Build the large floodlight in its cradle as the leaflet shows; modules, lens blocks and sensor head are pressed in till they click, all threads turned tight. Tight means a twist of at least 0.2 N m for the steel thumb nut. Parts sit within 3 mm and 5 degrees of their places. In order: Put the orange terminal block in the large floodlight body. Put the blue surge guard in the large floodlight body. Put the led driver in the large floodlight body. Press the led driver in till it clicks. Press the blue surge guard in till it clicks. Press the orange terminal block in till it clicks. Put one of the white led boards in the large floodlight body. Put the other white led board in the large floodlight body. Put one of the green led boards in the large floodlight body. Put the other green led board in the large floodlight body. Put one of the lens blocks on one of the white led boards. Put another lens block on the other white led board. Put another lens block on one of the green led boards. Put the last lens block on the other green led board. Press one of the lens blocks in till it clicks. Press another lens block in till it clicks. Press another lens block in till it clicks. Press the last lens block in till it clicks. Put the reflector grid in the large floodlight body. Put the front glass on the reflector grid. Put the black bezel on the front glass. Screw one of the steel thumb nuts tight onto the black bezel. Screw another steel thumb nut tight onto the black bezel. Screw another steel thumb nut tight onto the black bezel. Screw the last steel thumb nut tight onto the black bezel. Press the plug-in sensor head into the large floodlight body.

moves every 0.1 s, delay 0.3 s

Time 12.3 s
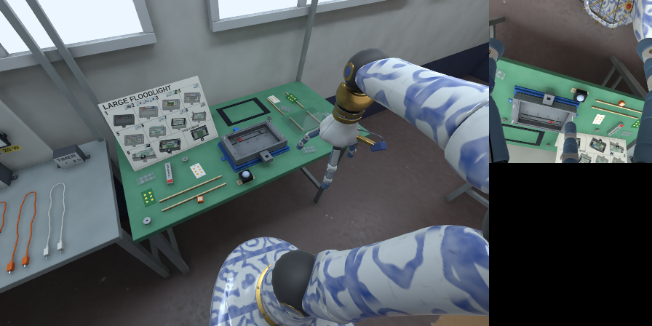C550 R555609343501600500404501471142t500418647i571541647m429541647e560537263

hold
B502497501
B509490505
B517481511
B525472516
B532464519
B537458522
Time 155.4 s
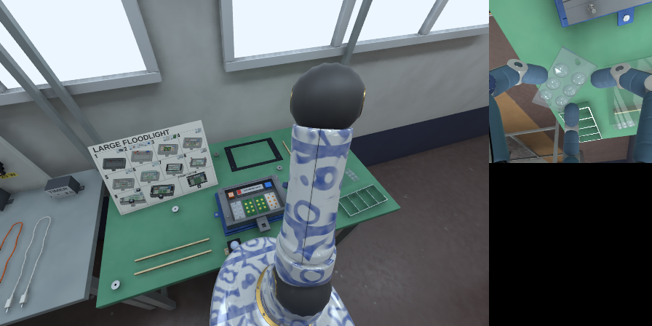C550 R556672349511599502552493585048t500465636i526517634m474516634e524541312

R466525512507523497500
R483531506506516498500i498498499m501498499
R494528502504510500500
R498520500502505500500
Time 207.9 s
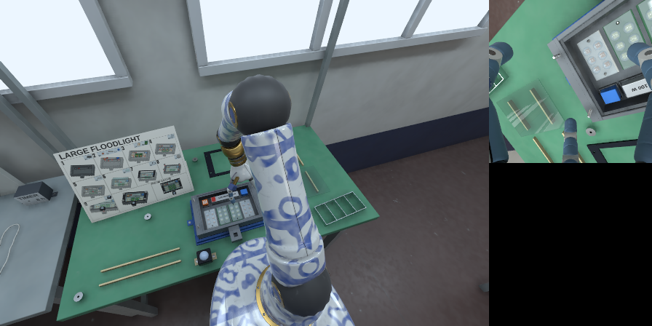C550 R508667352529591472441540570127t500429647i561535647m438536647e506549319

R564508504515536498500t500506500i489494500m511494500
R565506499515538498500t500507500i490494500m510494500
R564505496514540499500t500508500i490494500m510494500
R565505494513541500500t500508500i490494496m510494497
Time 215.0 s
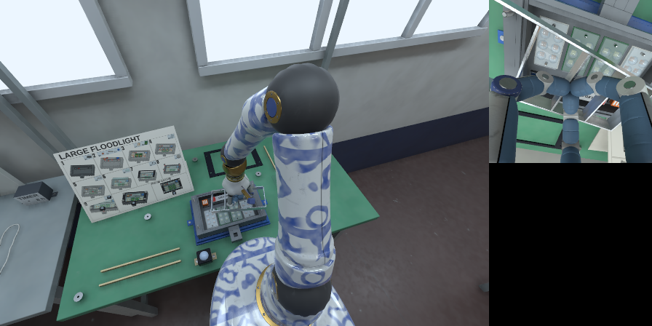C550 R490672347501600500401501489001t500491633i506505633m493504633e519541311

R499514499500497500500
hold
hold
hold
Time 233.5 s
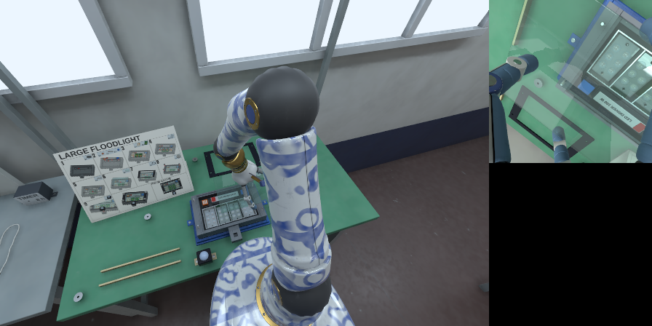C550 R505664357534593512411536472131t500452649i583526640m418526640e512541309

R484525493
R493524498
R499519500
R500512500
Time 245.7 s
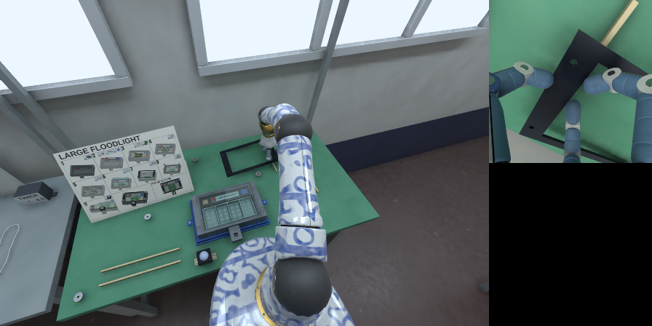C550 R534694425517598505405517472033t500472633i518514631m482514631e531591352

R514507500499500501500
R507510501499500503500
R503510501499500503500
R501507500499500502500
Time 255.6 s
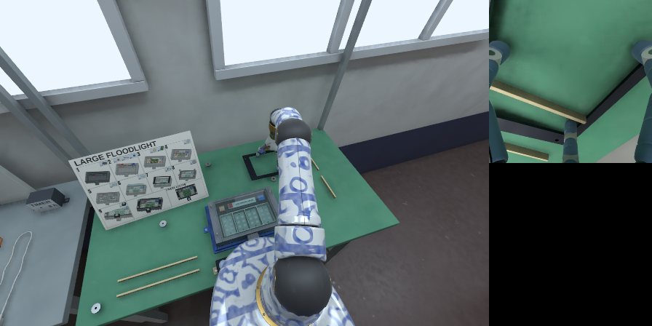C550 R535698422500600497474503596137t500424647i567538646m434538647e532595353

hold
Ri499500500
Rt500498500i500501500m499501499
R500501499t500493499i506504499m493504498
R500503499t500488496i512508496m487508495
R500504500t500484492i519511490m485508492
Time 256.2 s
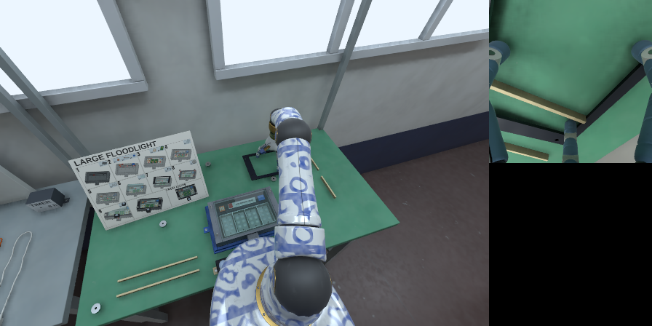C550 R535698422500600497474503596137t500424647i567538646m434538647e532595353

Rt500478486i522513484m485508490
R500503499t500476483i520513482m489507490
R500503498t500473482i517514483m490509491
R500503498t500471480i515514483m490510490
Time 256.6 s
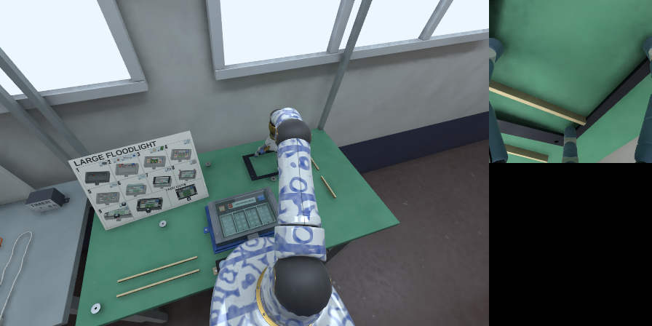C550 R535699422500600497473503596142t500418645i578542643m422543642e532596353

R501504497500501500500t500469481i513517485m489511490
Rt500468480i512518485m489512489
Rt500468481i508517489m492513491
Rt500480492i497508500m501507499
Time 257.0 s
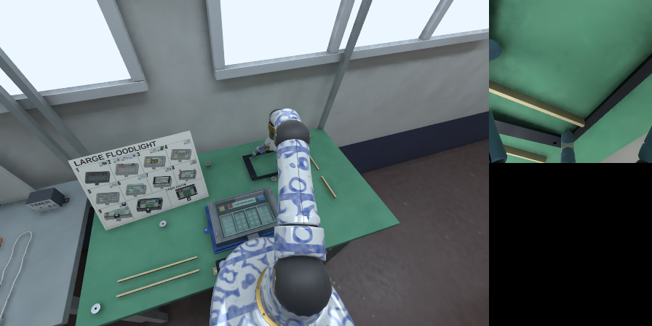C550 R535700422501600496473504596142t500418641i588542636m417542638e532597353

R501503497t500486495i491504504m507504503
Rt500488497i490503505m508503504
Ri493504503m505504502
Rt500486495i498505500m500505499
Ri502506498m497505498
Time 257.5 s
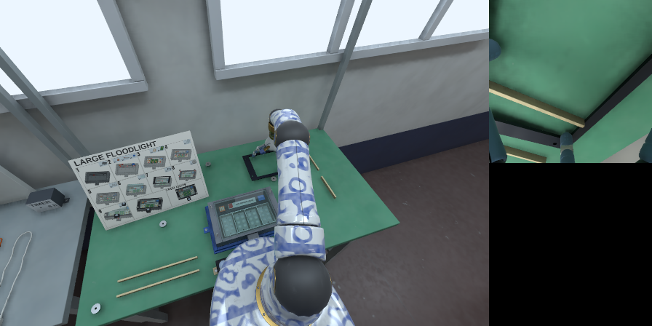C550 R535700422501600495473505596142t500418642i587542636m416542637e532598353

Rt500485493m496506497
Ri503507497
Rt500484492
Ri504507496m496506496
hold
Rt500483492m495506496
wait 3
R500500499499500500500
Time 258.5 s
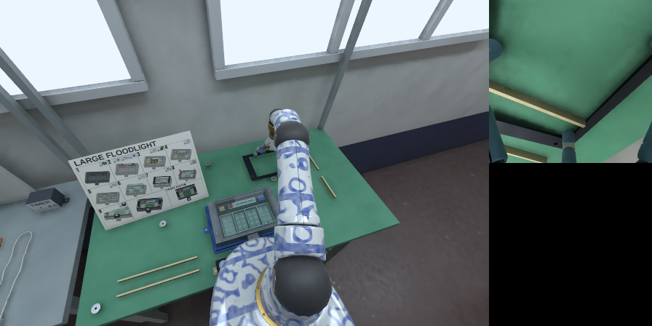C550 R535700422501600495473505596142t500418643i581542639m419543639e532598353

R500501498498501500500
R500500498496501499500m496507497
R500498497494501499500
R499497490492501499500m497506497
R498496481490500499500
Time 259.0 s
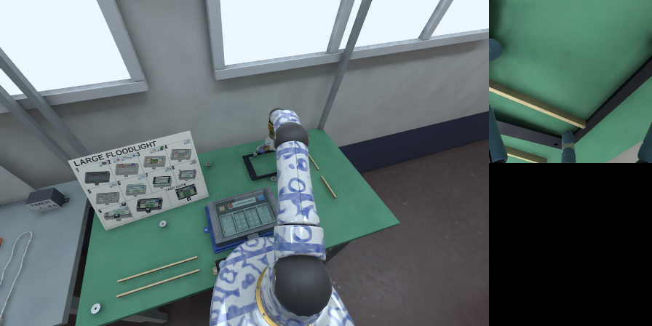C550 R535700422501600492473508596142t500418643i582542639m418543638e531600354

R498496476490501499500
R500496476491502499500i503504498
R501497486494501499500
R500497497t500496497i502502498m499501499
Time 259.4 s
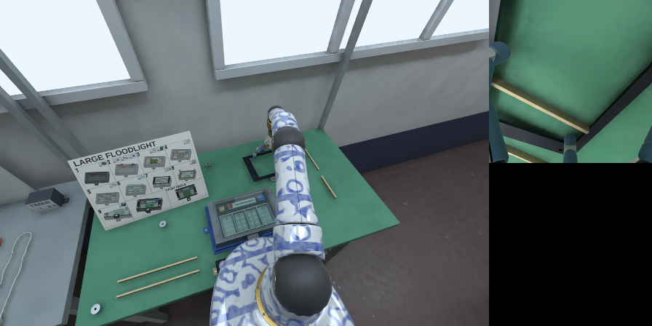C550 R534698417502598481472519594142t500425645i583546637m415549636e530605354

R499495500t500498499i501501499
R500492500500501500500
R500487500
R499482498
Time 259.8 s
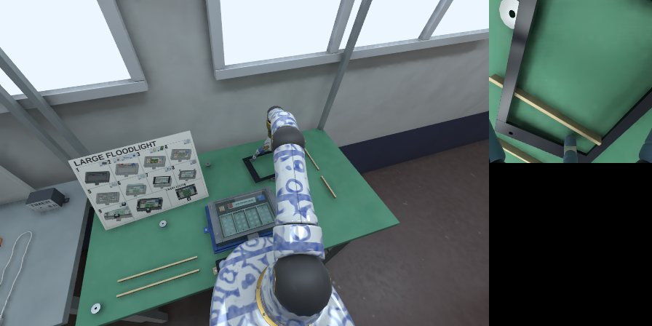C550 R534697413503596474474526593142t500401635i586550635m414550635e530604354

R496475491501500500500
R492471482502500501500
R486473470503500501500
R481479460504500501500
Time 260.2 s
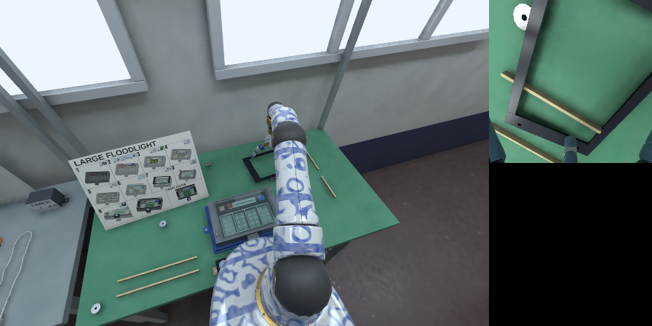C550 R534690412503597474474526593142t500400635i587550635m414550635e530599354

R477485455504499501500
R477489454504499501500
R477492455505500501500
R477493454505500501500
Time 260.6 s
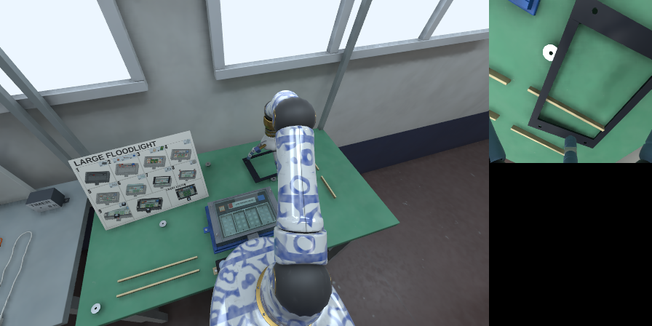C550 R527680398502598480474519594142t500400635i587550635m414550635e528575345

R476493453505500501500
R476494453505499501500
R477494454504499501500
R477495455504500501500
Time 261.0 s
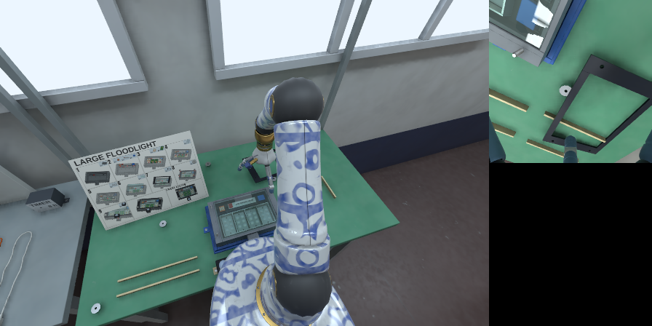C550 R517677378501599489472511596142t500400635i587550635m414550635e523556332

R479497458503500501500
R481500463502499501500
R485506471501499501500
R489510479501500501500
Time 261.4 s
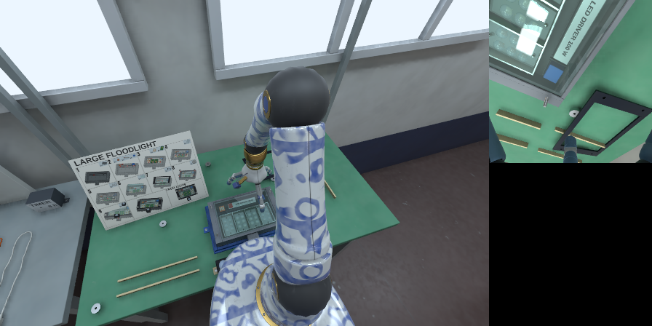C550 R507674358500600497472503596142t500400635i587550635m414550635e519545318

R494512488
R498511496500500500500
R499507500
hold
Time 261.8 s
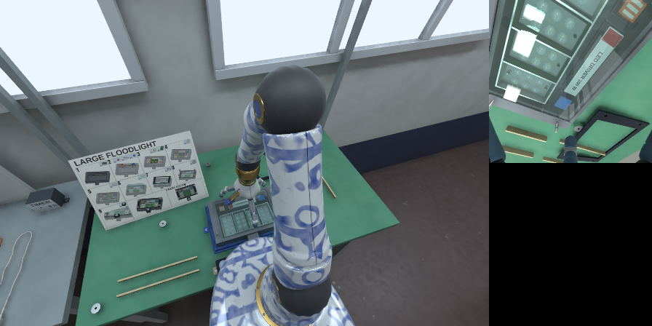C550 R501677347499600500471500596142t500400635i587550635m414550635e515542312

hold
hold
R504499508t500507505i495497504m505497504
R508498516t500512508i490494508m510494508
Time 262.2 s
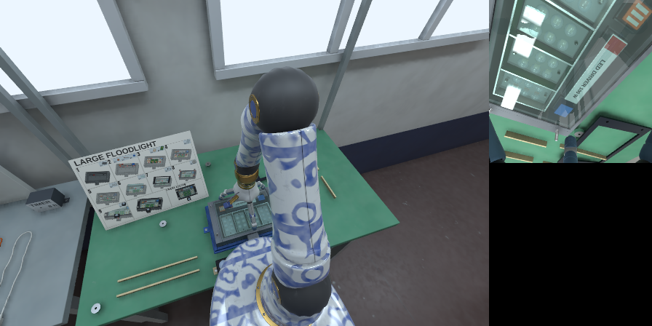C550 R501680346500600500471500596142t500400635i587550635m414550635e514543314

R513497526t500513508i490494508m510494508
R516496535499499500500t500511507i491495507m510494507
R520496544499498499500t500508505i491495506m509495506
R523496551499498499500t500507503i491495504m509495504
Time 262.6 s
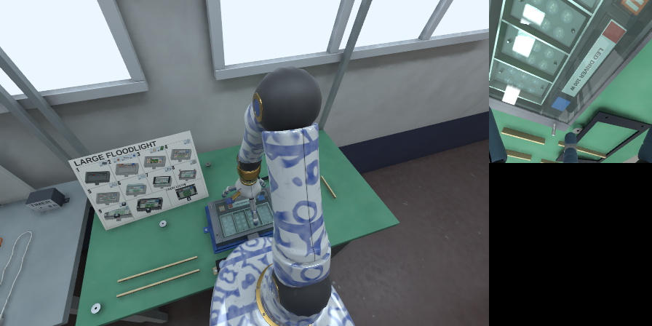C550 R503679351499600500471500596142t500408641i581547639m419547639e515544315

R524495553498498499500t500507501i491495502m508495502
R525495554498498499500t500506500i497498501m503498501
R525495554499498499500t500498499i498498501m502499501
R525495554499498499500t500498500i493496502m507496502
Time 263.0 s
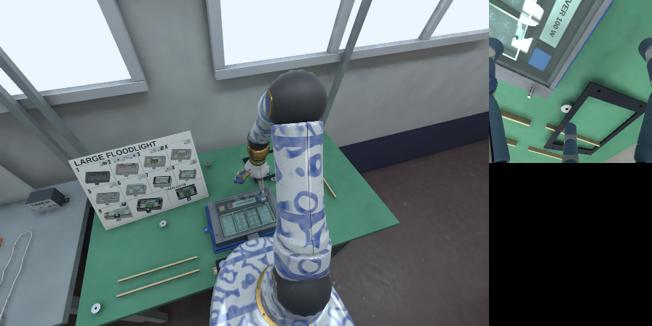C550 R512677371500600497469503595142t500419647i570541646m430540646e520549323

R524496554499498499500t500499500i499499500m501499500
R523497553499498499500t500505502i495497501m505497501
R522501550499498499500t500503500i503502499m497502499
R520507545500498499500
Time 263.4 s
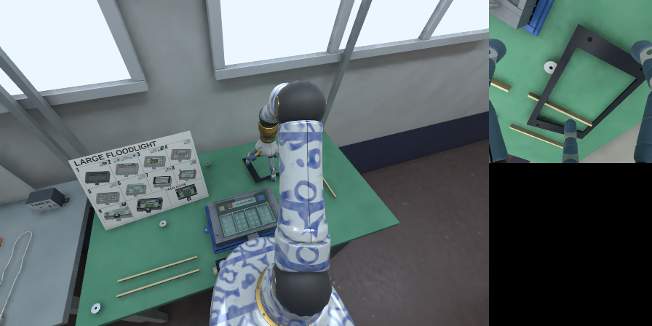C550 R523675395501600493466507594136t500420646i564537648m436537648e526559335

R514516533
R509521522501499499500
R504521512
R501517504
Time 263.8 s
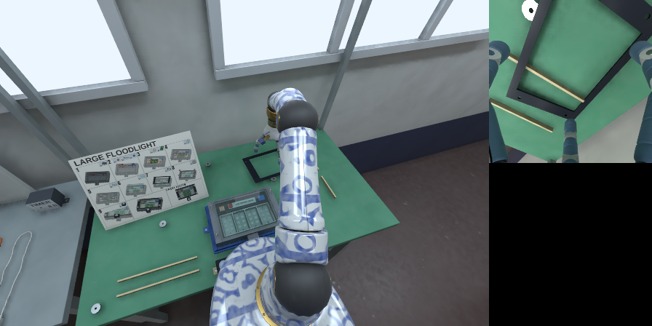C550 R532677415502600491464509593136t500424647i566538647m434538647e530577346

R499509501
R499503500500500500500
hold
hold
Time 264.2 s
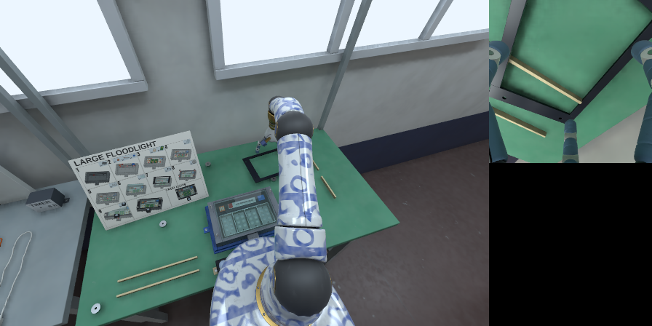C550 R534685420503600491463509592137t500423646i566538647m434538647e531589351

hold
R499499499
R498500499 B500498500
R497500498 B501496500
R496500498 B501495500
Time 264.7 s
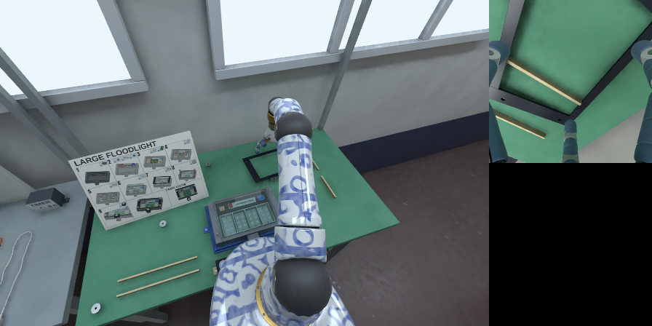C550 R534686420503600491463509592137t500423646i566538647m434538647e531589351

R494500498 B501494500
R493500497 B501492500
R493500496 B501491500
R491499496 B501490500
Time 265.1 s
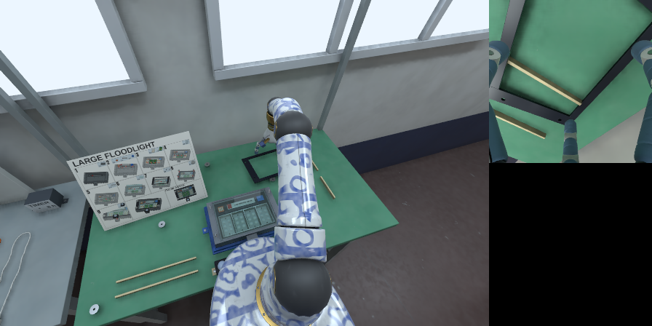C550 R532686419503600491463509592137t500423646i566538647m434538647e530588351

R489499495 B501489500
R489500495 B501488500
R489500495 B502487500
R487499494 B502487500
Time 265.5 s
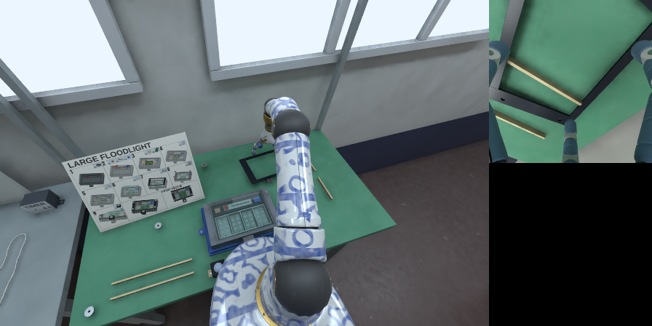C550 R529686418503600491463509592137t500423646i566538647m434538647e528586350

R486500494 B502486500
R486500494 B502485500
R486500493 B502484501
R485500493 B502484501
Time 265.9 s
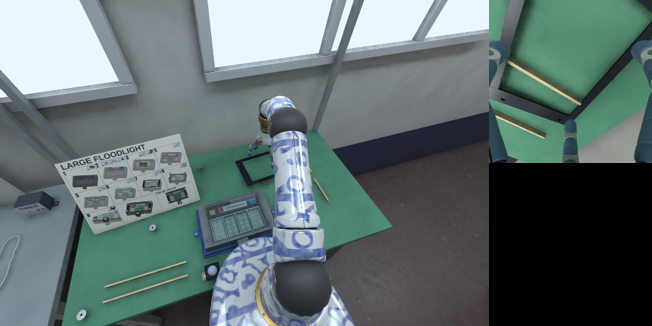C550 R524685415503600491463509592137t500423646i566538647m434538647e526584349

R484499493 B502483500
R485499494 B502483500
R485500493 B502483500
R485500493 B502484500
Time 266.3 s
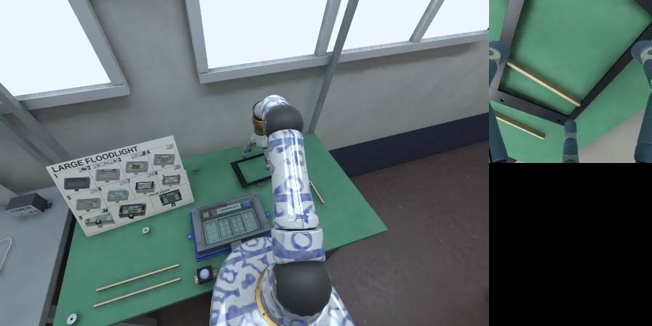C550 R517686412503600491463509592137t500423646i566538647m434538647e522581348

R485500493 B502484500
R485500494 B502484500
R486500494 B502485500
R487499494 B502485500
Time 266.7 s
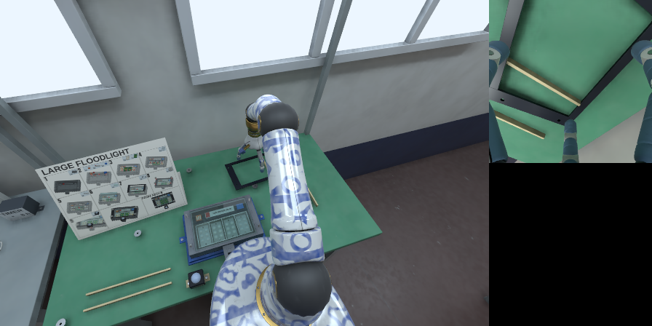C550 R511686409503600491463509592137t500423646i566538647m434538647e519579347

R487499494 B502486500
R488500494 B501487500
R489500495 B501488500
R488499495 B501488500
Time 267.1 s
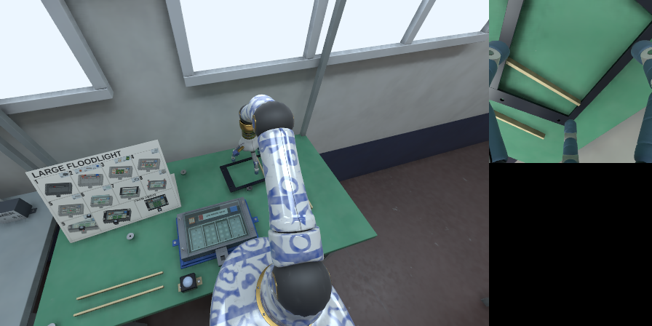C550 R504685407503600491463509592137t500423646i566538647m434538647e516578346

R490500496 B502489500
R492500496 B501491500
R493500497 B501492500
R494500497 B501494500
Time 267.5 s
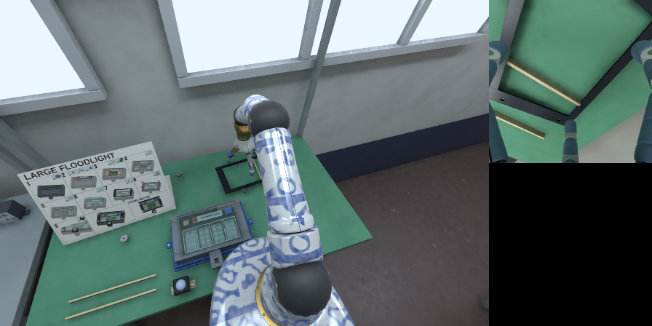C550 R499685404503600491463509592137t500423646i566538647m434538647e513576345

R495500498 B501495500
R496500498 B500496500
R498499498 B500497500
hold
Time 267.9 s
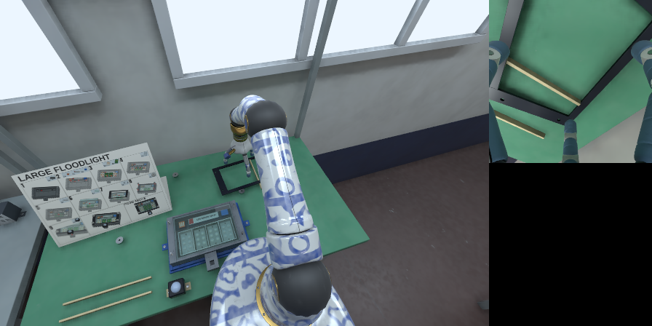C550 R496686403503600491463509592137t500423646i566538647m434538647e511576344

hold
hold
R500500500
hold
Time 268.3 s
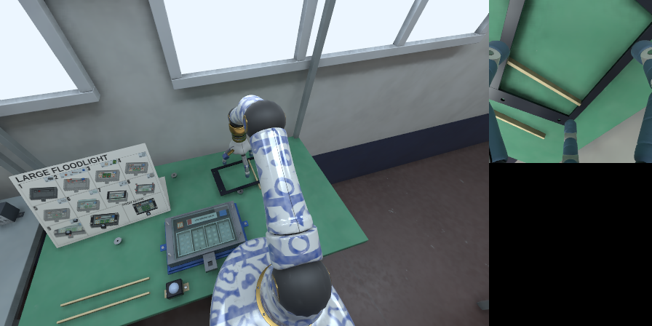C550 R495685402503600491463510592137t500423646i566538647m434538647e511576344

hold
R502507501
R504514503
R505520503503500501500
R505522502506501502500
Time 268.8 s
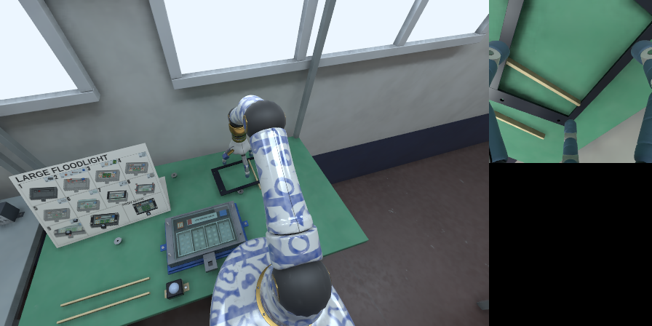C550 R495686402503600491463510592137t500423646i566538647m434538647e511576344

R503518501505501501500
R501512501
hold
R500501499
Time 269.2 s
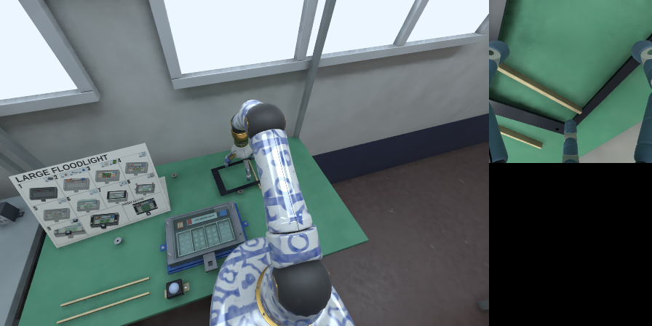C550 R497694403502600495463505593137t500423646i566538647m434538647e512579346

hold
R500500500
hold
R500501500
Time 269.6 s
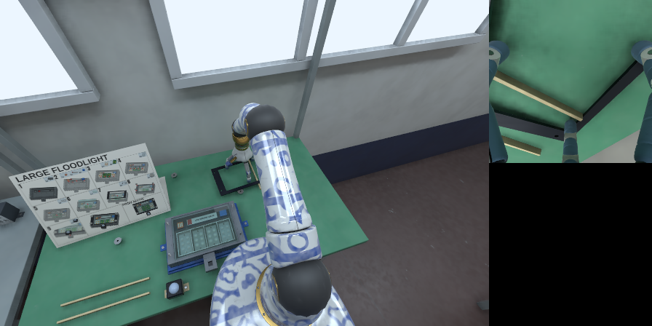C550 R497697404502600497464504593137t500423646i566538647m434538647e511580346

R500502500
R500503500
R500503500
R500502500
R500503500
